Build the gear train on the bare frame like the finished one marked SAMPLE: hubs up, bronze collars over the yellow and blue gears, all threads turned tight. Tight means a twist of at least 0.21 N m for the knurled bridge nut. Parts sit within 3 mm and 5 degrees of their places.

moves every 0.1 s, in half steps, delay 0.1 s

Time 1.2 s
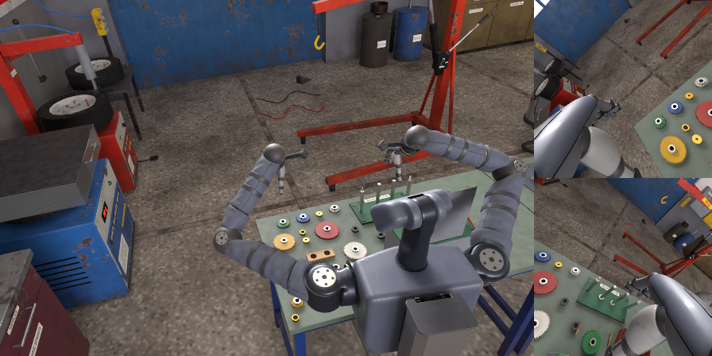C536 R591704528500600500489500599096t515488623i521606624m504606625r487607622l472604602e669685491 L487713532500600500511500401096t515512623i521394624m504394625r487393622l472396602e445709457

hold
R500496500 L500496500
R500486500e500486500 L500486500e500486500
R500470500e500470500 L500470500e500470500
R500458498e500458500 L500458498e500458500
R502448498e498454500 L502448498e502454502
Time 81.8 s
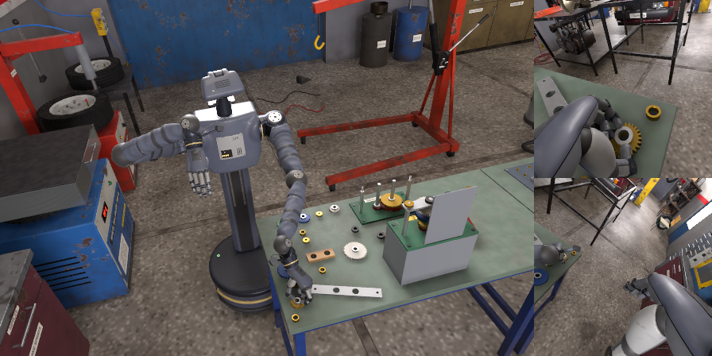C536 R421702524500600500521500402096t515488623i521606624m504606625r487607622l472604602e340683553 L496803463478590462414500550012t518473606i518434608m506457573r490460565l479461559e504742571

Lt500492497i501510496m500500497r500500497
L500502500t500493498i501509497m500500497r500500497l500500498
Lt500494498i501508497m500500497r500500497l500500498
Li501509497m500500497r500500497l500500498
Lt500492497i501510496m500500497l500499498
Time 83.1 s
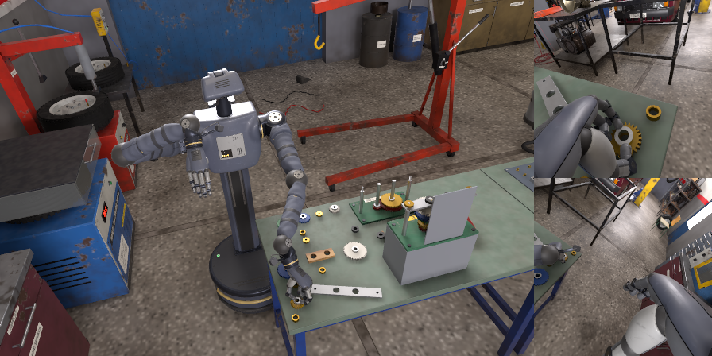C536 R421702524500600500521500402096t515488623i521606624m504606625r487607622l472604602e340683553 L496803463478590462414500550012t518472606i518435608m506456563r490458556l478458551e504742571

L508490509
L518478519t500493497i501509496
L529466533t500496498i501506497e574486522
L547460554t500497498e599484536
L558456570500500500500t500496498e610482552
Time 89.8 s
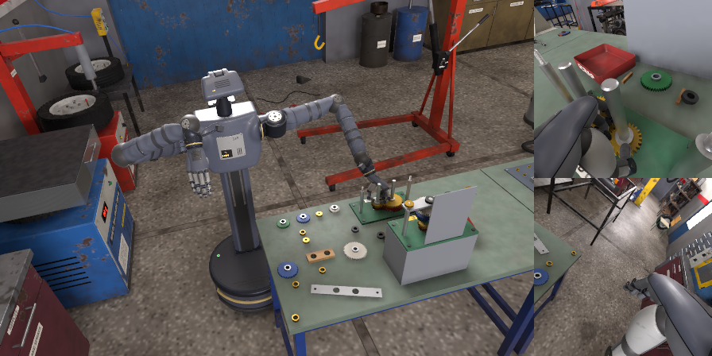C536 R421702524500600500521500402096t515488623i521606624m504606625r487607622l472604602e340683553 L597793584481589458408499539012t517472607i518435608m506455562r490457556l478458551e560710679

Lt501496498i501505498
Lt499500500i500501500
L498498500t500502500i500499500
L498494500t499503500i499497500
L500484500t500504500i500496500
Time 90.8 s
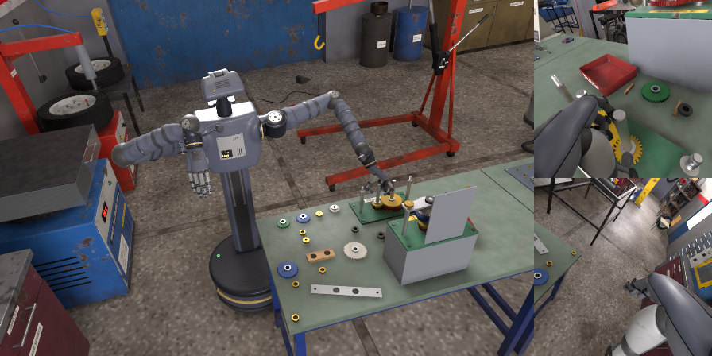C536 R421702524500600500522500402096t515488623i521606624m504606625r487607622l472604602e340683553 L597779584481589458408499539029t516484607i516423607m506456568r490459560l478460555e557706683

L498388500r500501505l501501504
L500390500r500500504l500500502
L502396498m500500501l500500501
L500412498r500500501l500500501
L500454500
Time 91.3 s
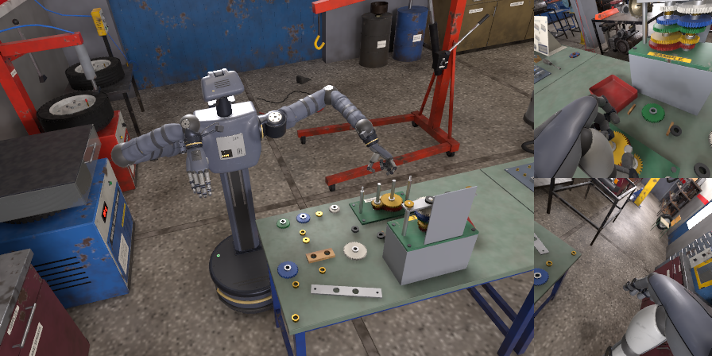C536 R421702524500600500521500402096t515488623i521606624m504606625r487607622l472604602e340683553 L596749584481589458408499539030t516484607i516422607m506456573r490460566l479461559e554702689

L500494502m500500501
L500508500
hold
hold
L500500500
B500500499
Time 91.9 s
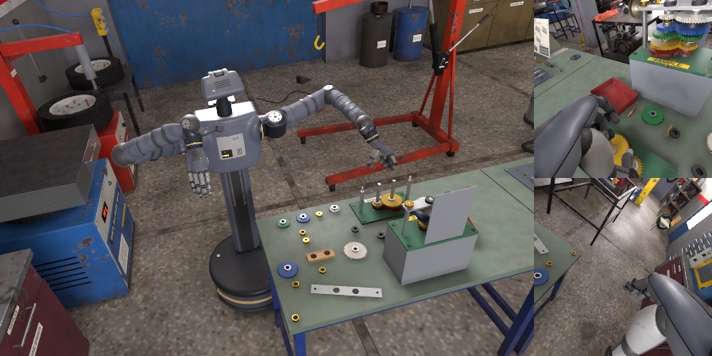C536 R421702524500600500521500402096t515488623i521606624m504606625r487607622l472604602e340683553 L596747584481589458408499539030t516484607i516422607m506456574r490460566l478461560e553702690

B500500491
B500500476
L497500496 B500500459
R494500499 Le503508495 B500500446
B500500437
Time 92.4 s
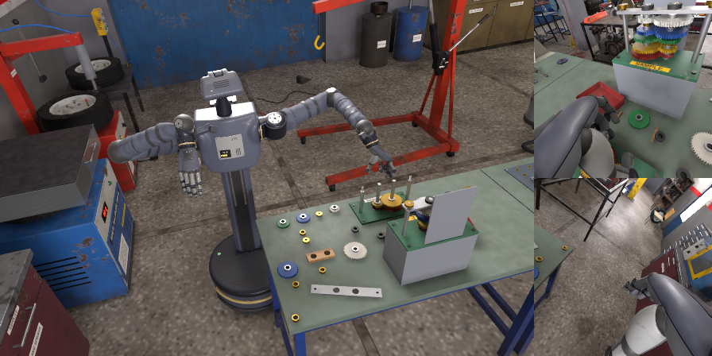C536 R410702525500600500513500401096t515488623i521606624m504606625r487607622l472604602e334683559 L590747569477589459412499547030t516484607i516422607m506456574r490460566l478461560e556702681

L498498498 B500500432
B500500432
B500500436
R500500500 B500500446
B500500459
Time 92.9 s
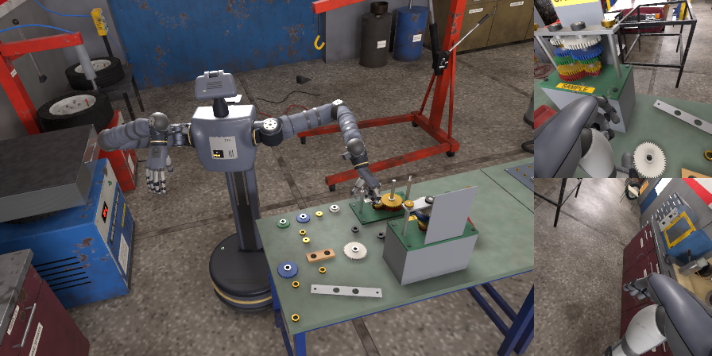C536 R379702532500600500488500401096t515488623i521606624m504606625r487607622l472604602e314683584 L565747531468589466426499567030t516484607i516422607m506456574r490460566l478461560e559703648

L502500502 B500500475
L505500503
R506500501
hold
L500500502
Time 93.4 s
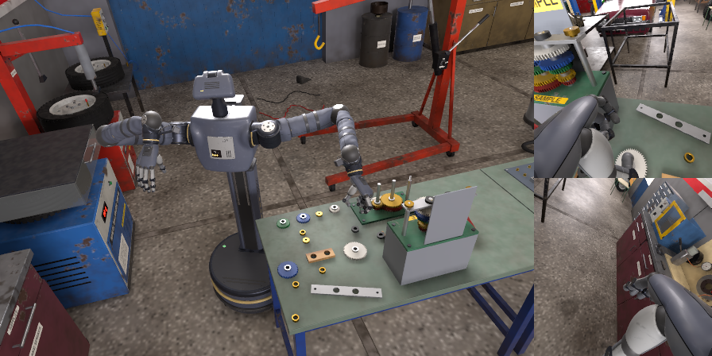C536 R372702535500600500482500402096t515488623i521606624m504606625r487607622l472604602e309683594 L558747523466589468430499571030t516484607i516422607m506456574r490460566l478461560e559703637

hold
hold
hold
R500498500
hold
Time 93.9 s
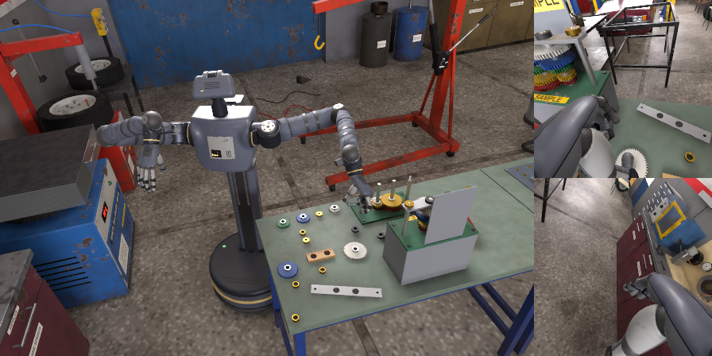C536 R373702535500600500482500402096t515488623i521606624m504606625r487607622l472604602e309683593 L558747524466589468430499571030t516484607i516422607m506456574r490460566l478461560e559703638

hold
L493494493t501495499i501505500
L484492483
L468502463i500505500
L455516446500498500500t499500500i500501500
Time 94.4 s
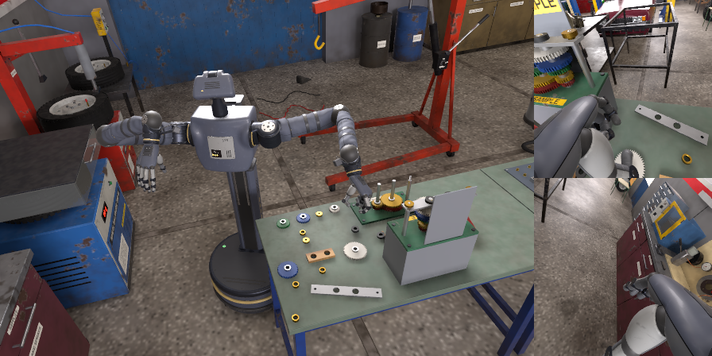C536 R372702535500600500482500402096t515488623i521606624m504606625r487607622l472604602e309683593 L556746521466589468430499571024t517480606i517426607m506456574r490460566l478461560e559703636

L444528431500494500500t500497500i500503499m500500498r500500499l500500499
L439536426500492500500t500501500i500501500m500501500r499500500l501500500
L437542427500490498500t500498500i500504499m500500499r500500499l501500499
L437544427500488498500i500500501m500500501r500500501l500500501
L437544427500486500500t500497500i500503500m500500499r501500500l500500499
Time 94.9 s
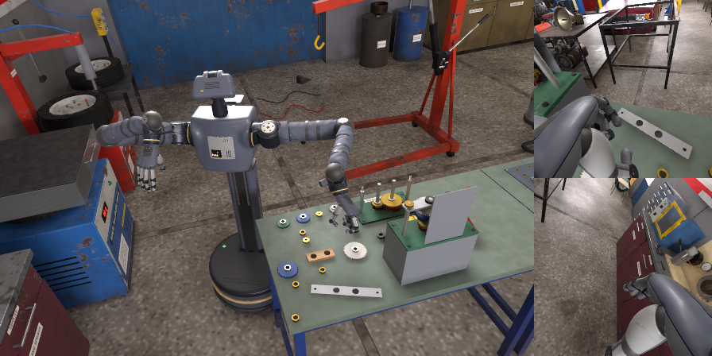C536 R372702535500600500482500402096t515488623i521606624m504606625r487607622l472604602e309683593 L540755502469589466425499566020t516479606i517430607m506456574r490460565l479461559e560709616

L437546429500486500500t501500500i500499500m500500501r500500501l500500501
L437546429500486498500i500499500
L437548429502486498500t500501500
L438550431502486498500e454538409
L440550432500486498500
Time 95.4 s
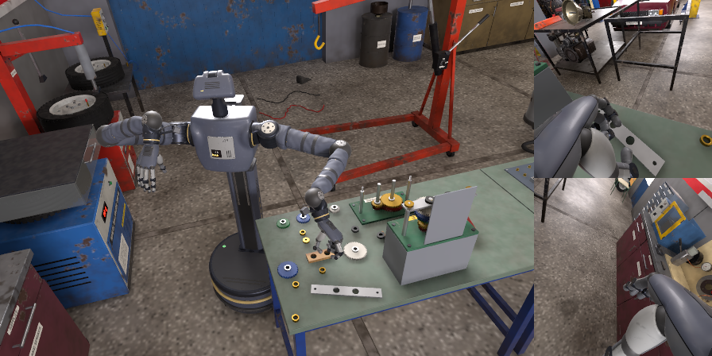C536 R373702535500600500482500402096t515488623i521606624m504606625r487607622l472604602e309683593 L524768482474589464417499556020t517478606i517429607m506456574r490460566l479461560e553721590

L442548430498484498500
L440552430500486498500
L440554432500486498500
L440556434500488500500
L442558434500488500500
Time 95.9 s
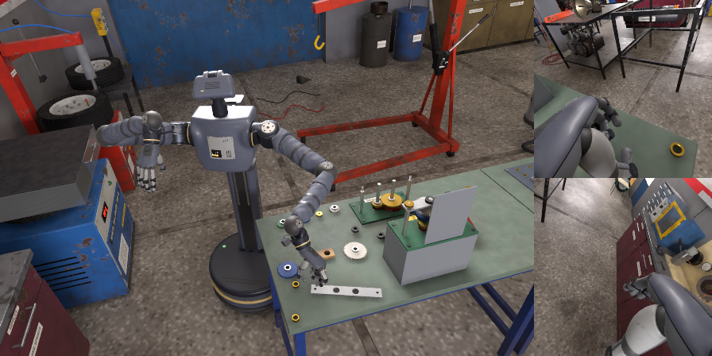C536 R372702535500600500482500402096t515488623i521606624m504606625r487607622l472604602e309683593 L508782463480590461411500545020t517478606i517429607m506456574r490460566l479461560e535731567

L445558435500490498500
L450558442500492498500e405522449
L460554451
L475540468
L489528486500498500500
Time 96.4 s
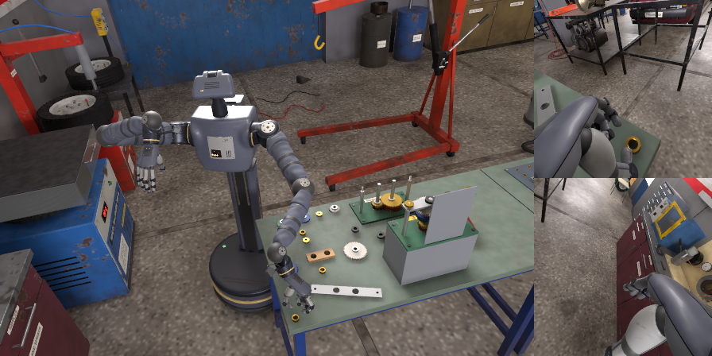C536 R372702535500600500482500402096t515488623i521606624m504606625r487607622l472604602e309683593 L495797448483590460408500539020t517478606i517429607m506456574r490460566l479461560e510739552

L497514496
hold
hold
hold
L500508500
L502516500
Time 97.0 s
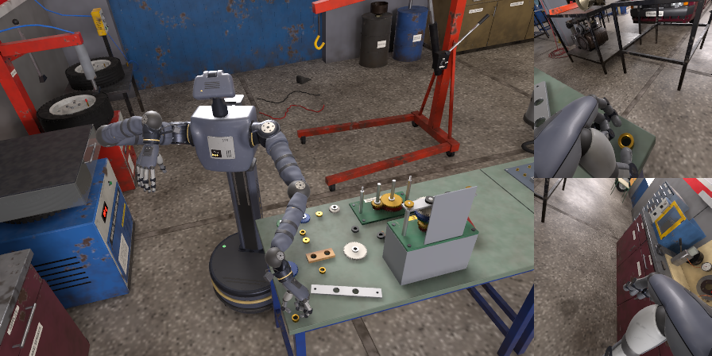C536 R372702535500600500482500402096t515488623i521606624m504606625r487607622l472604602e309683593 L494800447483590460408500538020t517478606i517429607m506456574r490460566l479461560e505740551

L500522500
L500524500
L500522500
L500514498
L500506500
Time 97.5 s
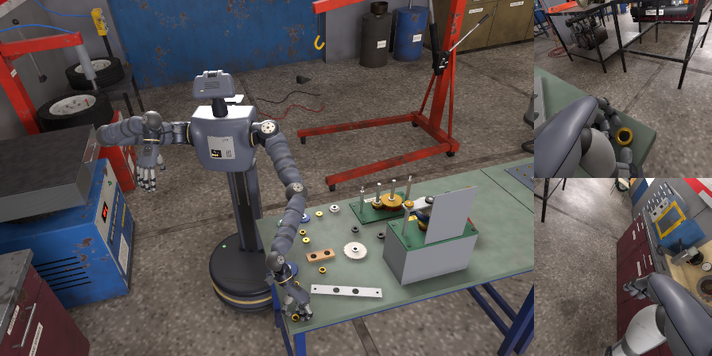C536 R372702535500600500482500402096t515488623i521606624m504606625r487607622l472604602e309683593 L494805447483590460408500538020t517478606i517429607m506456574r490460566l479461560e503743551

hold
hold
Lt500500501
Lt500496501i500504501
Lt501488501i501511501
Lt501491500i501507500
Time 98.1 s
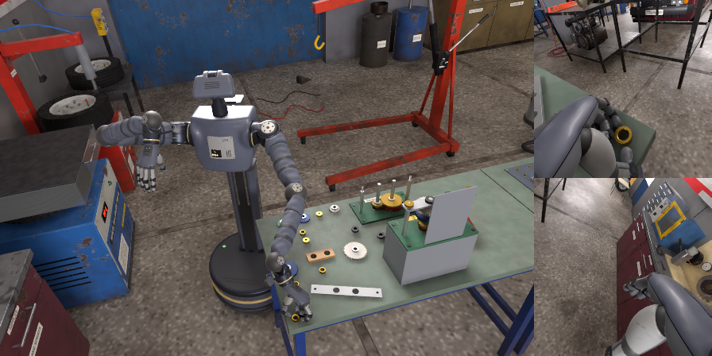C536 R372702535500600500482500402096t515488623i521606624m504606625r487607622l472604602e309683593 L494806447483590460408500538018t517476607i517431608m506456574r490460566l479461560e503743551

Lt500498499i500502499m500500499r500500499l500500499
Lt500497497i501503497m500500497r500500497l501500497
Lt500496497i501505497
L500502500t500496498i501504498m500500497r500500497
Lt499497500i500503500m500500497r500500497l501500497
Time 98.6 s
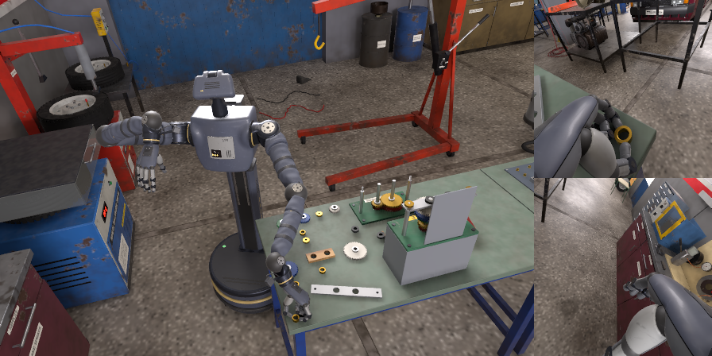C536 R372702535500600500482500402096t515488623i521606624m504606625r487607622l472604602e309683593 L494806447483590460408500538011t518471605i518435607m506456572r490460564l479461557e503743551

Lt500498500i500502500m500500497r500500497
Lm500500497r500500497
Lt500497499i500503499m500500497r500499497l500499498
Li501504499m500500497
Lt500496498i501505498m500500497r500499498l500499498
Lt500495498m500500497r500499498
Li501506498l500499498
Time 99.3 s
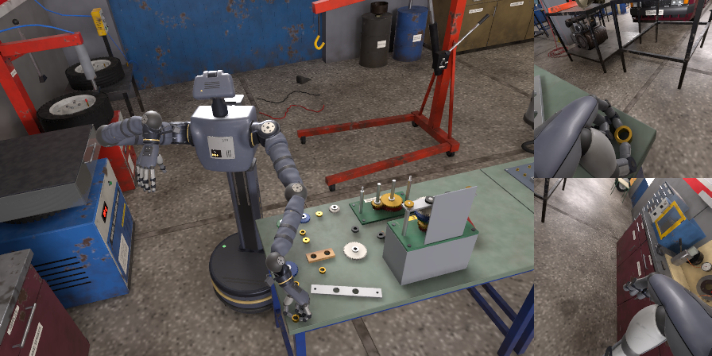C536 R372702535500600500482500402096t515488623i521606624m504606625r487607622l472604602e309683593 L494806447483590460408500538010t518471606i518435607m506456566r490459559l479460553e502743551

Lt500494498m500499498r499499498
Lt500493498i501507497
Lr499499499l500499499
L502496502r500499499
L505486503
L512472510t500494498i501506498r500499499
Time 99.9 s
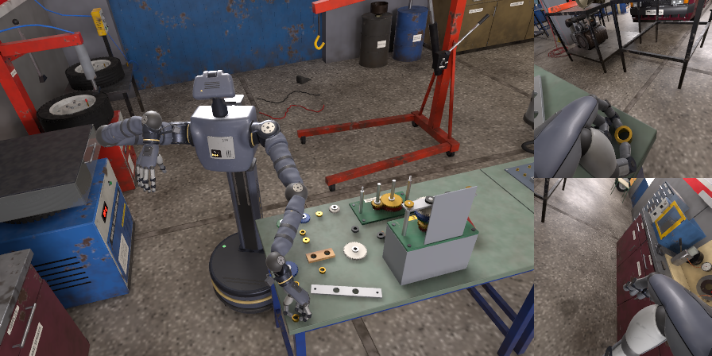C536 R372702535500600500482500402096t515488623i521606624m504606625r487607622l472604602e309683593 L494805447483590460408500538011t518471606i518435607m506455563r490458556l478458551e503743551

L518458521498502500500t500497499i500504499r500499500
L534446538m500500501r500500501l500500501e578476524
L544436550500500500500m500500502l500501502e588468534
L551432555e588466542
L554432557t501495498i501505498m501500500l501500500e583466547
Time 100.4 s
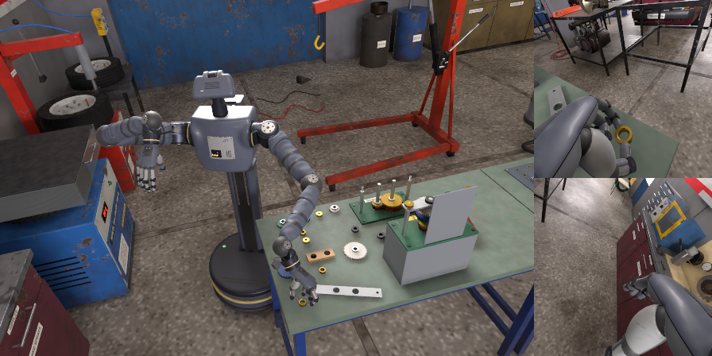C536 R372702535500600500482500402096t515488623i521606624m504606625r487607622l472604602e309683593 L502792456483590459408500538011t517471606i517435608m506455564r490457557l478459552e519738556

L554434559i501506497m500500499e577466552
L555436561t500494498r500499499l500499499e572464555
L555438563t500493498i501507497m500500499
L557438562
L557438560
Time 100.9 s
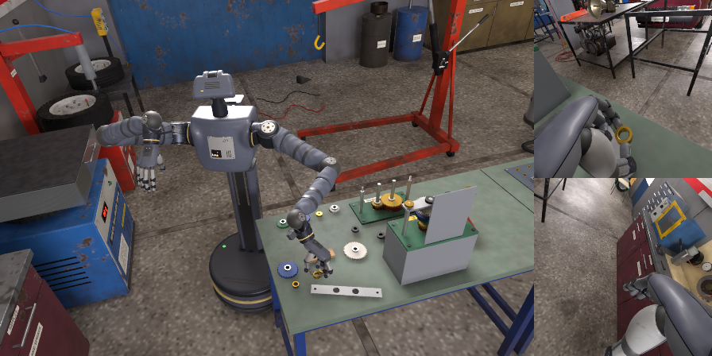C536 R372702535500600500482500402096t515488623i521606624m504606625r487607622l472604602e309683593 L517775472483590459408500538011t518471606i518435608m507455563r490457556l478458551e540729571

L557438562
L557440562
L557440562
L557442562
L557444562t500494497
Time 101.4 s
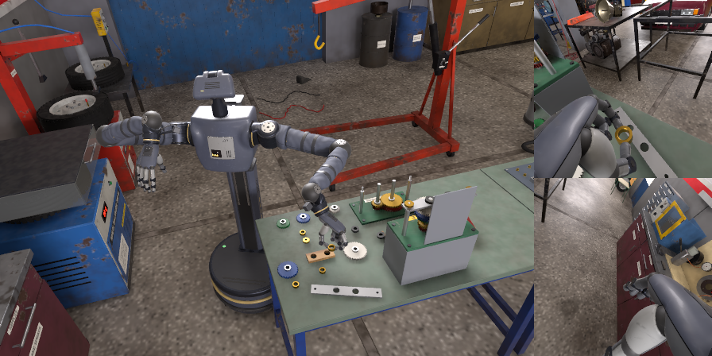C536 R372702535500600500482500402096t515488623i521606624m504606625r487607622l472604602e309683593 L532759489483590459408500538011t518471607i517435608m507455563r490457556l478458551e553720589

L552448559t500493497
L547456552t500494498i501506498
L534468536t500497499i500504499
L520482521i500503499m500500501r500501501l501501500
L510494508l501501501
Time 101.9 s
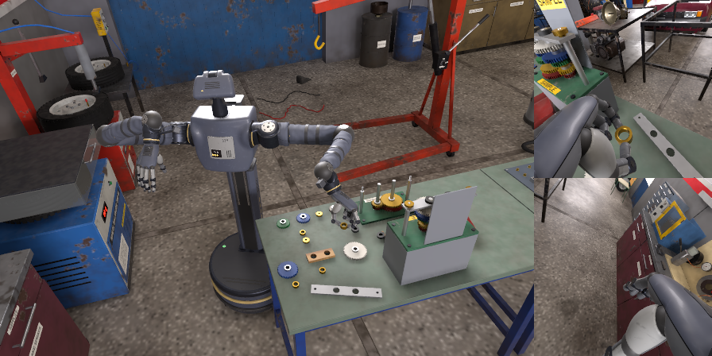C536 R373702535500600500482500402096t515488623i521606624m504606625r487607622l472604602e309683593 L544747503483590459408500538011t517471606i517435608m507455563r490457556l478458551e559712606

L502498502m500500502r500501502
Ll500500501
hold
B500500501
B500500508
B500500521
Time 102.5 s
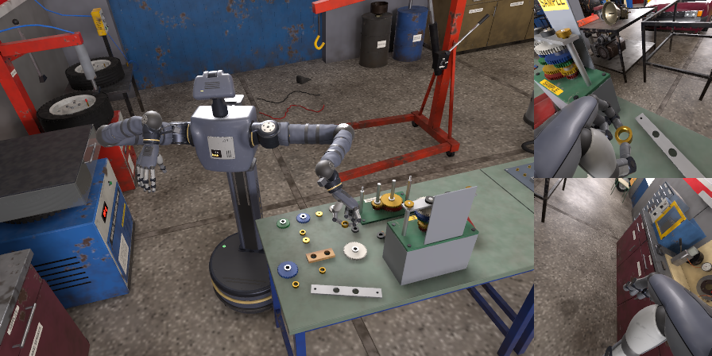C536 R373702535500600500483500402096t515488623i521606624m504606625r487607622l472604602e309683593 L545747503483590459408500538011t517471606i517435608m507455565r490458558l478459553e559712608

R502500500 L502500502 B500500536
L505502503 B500500549
R506500501 B500500560
L503500504 B500500567
B500500572
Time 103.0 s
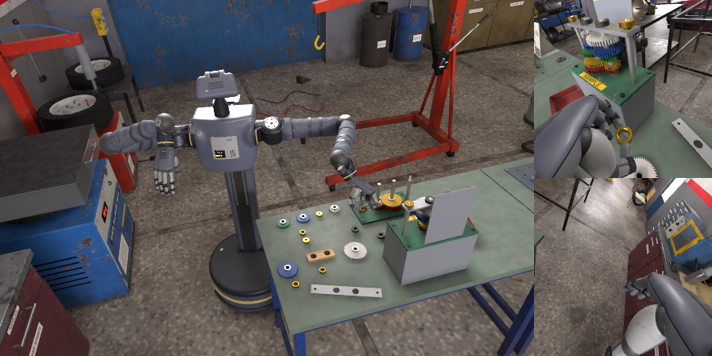C536 R393702528500600500499500400096t515488623i521606624m504606625r487607622l472604602e319683577 L569747526490590457402500522011t517471606i517435608m507455565r490458558l478459553e564712628

R500498500 L500498502 B500500573
B500500572
B500500566
R498500500 B500500558
B500500548
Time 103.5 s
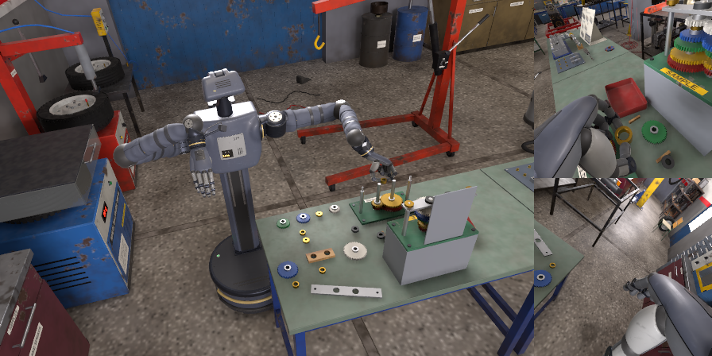C536 R427702524500600500525500403096t515488623i521606624m504606625r487607622l472604602e342683551 L597747568502590456400500496011t517471606i517435608m507455565r490458558l478459553e565712666

B500500535
R496500499 L497498496 B500500520
R496500499
R494500499 L497498494
hold
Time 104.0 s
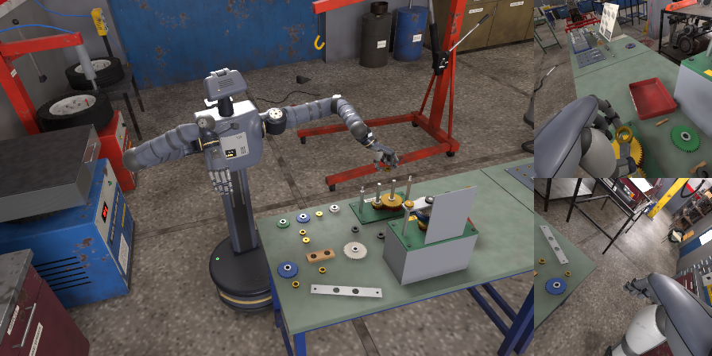C536 R438702524500600500534500406096t515488623i521606624m504606625r487607622l472604602e354683542 L603747583506590456401500487011t517471606i517435608m507455565r490458558l478459553e562712681

hold
R502500502 L500500502
hold
hold
hold
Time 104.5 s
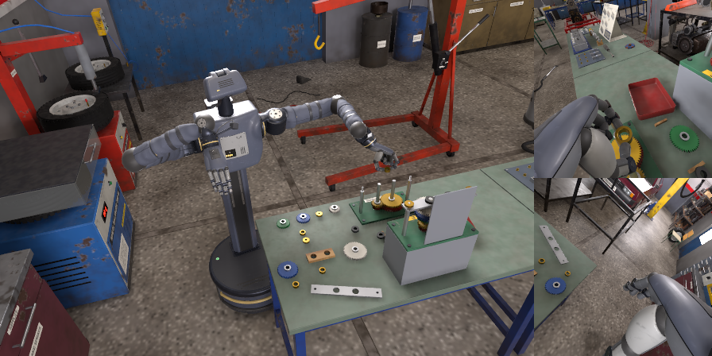C536 R438702524500600500534500406096t515488623i521606624m504606625r487607622l472604602e353683543 L603747583506590456401500487011t517471606i517435608m507455565r490458558l478459553e562712680

L507506503
L516516507
L523526512500506500500
L527534513500514500500
L523528512500524500500
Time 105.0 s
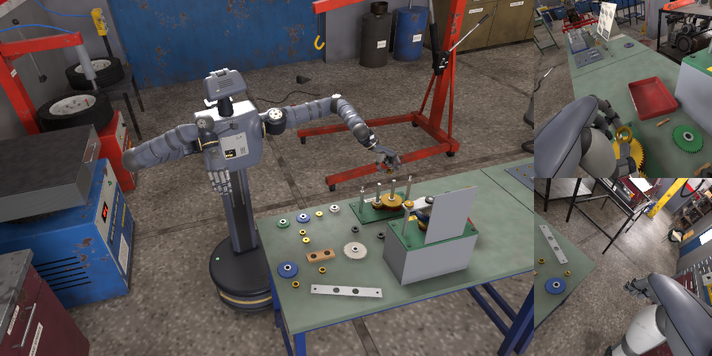C536 R437702524500600500534500406096t515488623i521606624m504606625r487607622l472604602e353683543 L606751584504590456400500490011t517471606i517435608m507455565r490458558l478459553e562711682

L514518508500530500500t501497499i501504498l501500501
L509510504500534500500t501496499i501505498l501500500
L509508504500536500500t501497499i501504498m500500499r500500499
L511510504500536500500t500496498l500500499
L511512504500534500500t500495498i500505498
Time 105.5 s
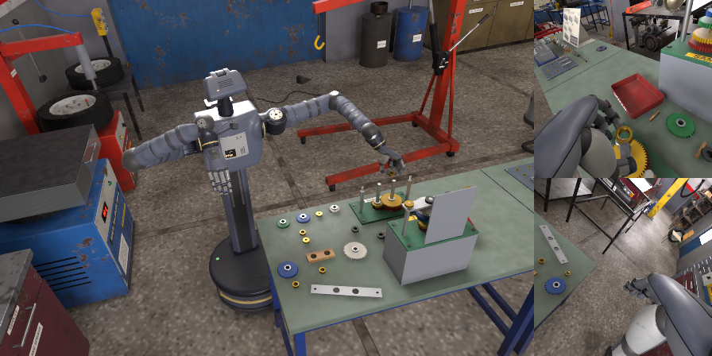C536 R437702524500600500534500406096t515488623i521606624m504606625r487607622l472604602e353683543 L610756586491590457402500520011t518471607i518435608m507455565r490458558l479459553e560709687

L513518506500530500500t500496498i500504498m500500499r499499499l500500499
L518522507498524498500t500497499i500503499
L516522507498514498500m500500501r500500501l500500501
L514520508
L507512505
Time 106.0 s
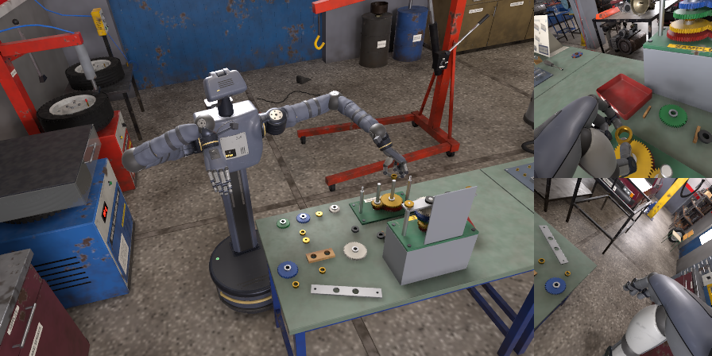C536 R438702524500600500534500406096t515488623i521606624m504606625r487607622l472604602e353683543 L613761587482590459409500540011t518471606i517435608m507455564r490457558l478459552e560709687

hold
Lm500501501
L500500500
hold
L500504500
L498506500
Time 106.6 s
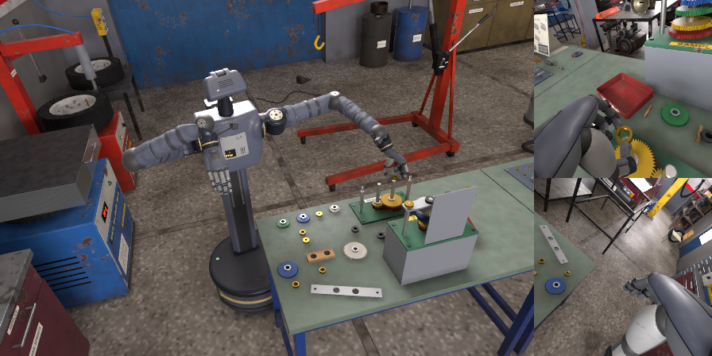C536 R437702524500600500534500406096t515488623i521606624m504606625r487607622l472604602e353683543 L614762588483590459408500540010t518471606i517435608m507456566r490458558l478459553e560709687

L498508500498500502500
L500510502
L500510502498500500500
L500510500
L500510500
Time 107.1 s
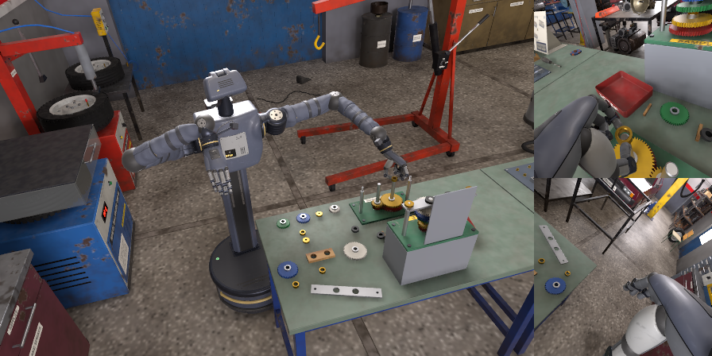C536 R437702524500600500534500406096t515488623i521606624m504606625r487607622l472604602e353683543 L614765588482589458409500540010t518471606i517435608m507456566r490458558l478459553e560709687

L500510500
L500508500
L500508500
hold
hold
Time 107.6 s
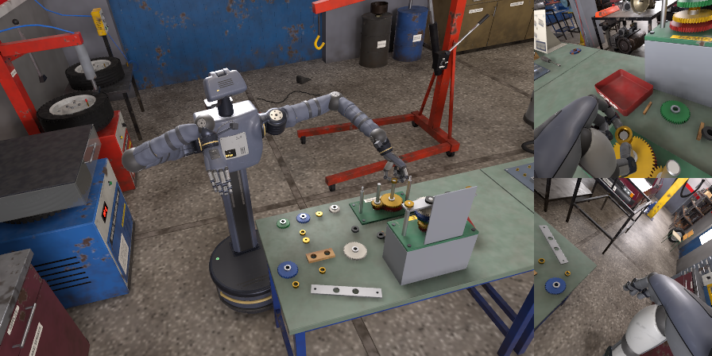C536 R437702524500600500534500406096t515488623i521606624m504606625r487607622l472604602e353683543 L614768588482589458408500540010t518471606i517435608m507456566r490458558l478459553e560709686

hold
L498512500
L498526500
L500546500
L500562500
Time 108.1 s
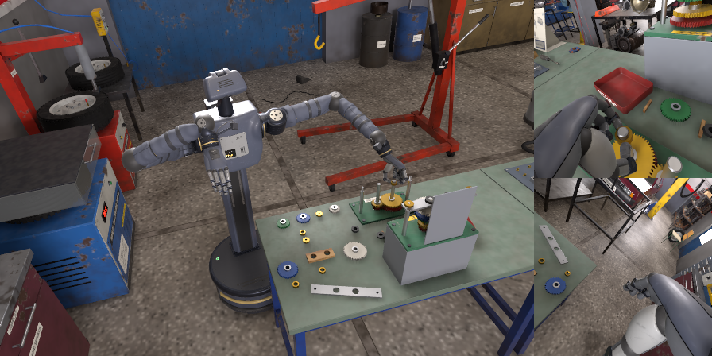C536 R437702524500600500534500406096t515488623i521606624m504606625r487607622l472604602e353683543 L614771588482589458408500540010t518471606i517435608m507456566r490458558l478459553e560710686

L498568500
L500566502
L500556500
L500542500
L498528500
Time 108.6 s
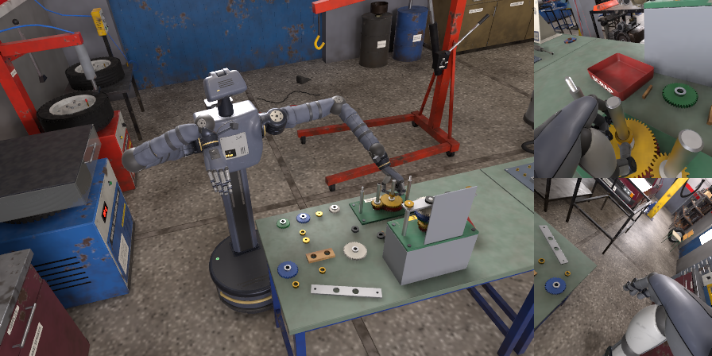C536 R437702524500600500534500406096t515488623i521606624m504606625r487607622l472604602e353683543 L614788588482589458409500540010t518471606i517435608m507456566r490458558l478459553e562713681

L498516500
L500508502
hold
hold
hold
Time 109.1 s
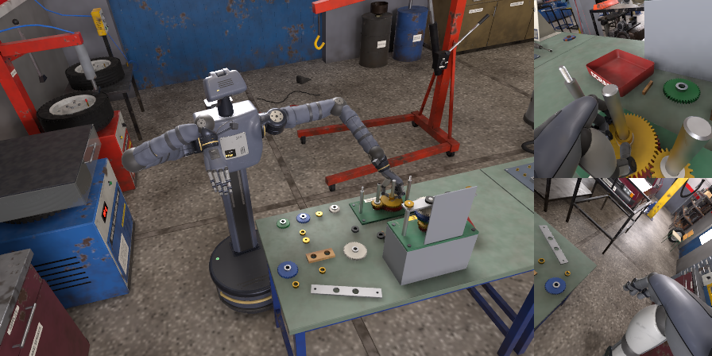C536 R437702524500600500534500406096t515488623i521606624m504606625r487607622l472604602e353683543 L614791588482589458408500540010t518471606i517435608m507456566r490458558l478459553e563714680

L500500500t500498499i500503499
Lt500499500i500501500
L500498500t500501500i500499500
L500494500t500502500i500498500
L500486500t500504500i500497500
L500472500t499505500i499496499
L498446500i499495500m500500504r500500502l501501502
L498422500t499503500m499500506r500499503l500501504
